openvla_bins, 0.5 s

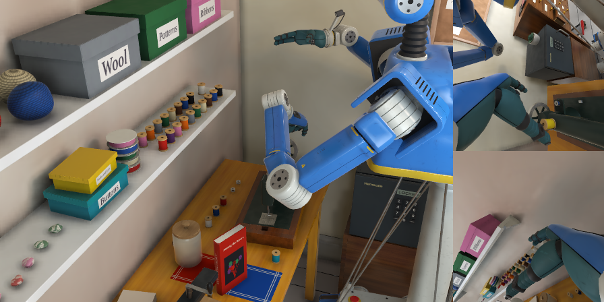R 221 -372 1646, -59 35 -73, -81 -15 57, 96, tips 15 -12 123, 21 106 124, 4 106 125. L 221 -48 1694, -16 59 79, -90 24 -36, 68, tips 15 10 124, 15 -103 124, 6 -44 74. Camera 1761, -3 -87 -49

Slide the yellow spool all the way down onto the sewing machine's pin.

128 128 128 128 128 128 255 128 128 128 128 128 128 128 128 128 137 126 112 128 128 128 191 128 128 128 128 128 128 128 128 128
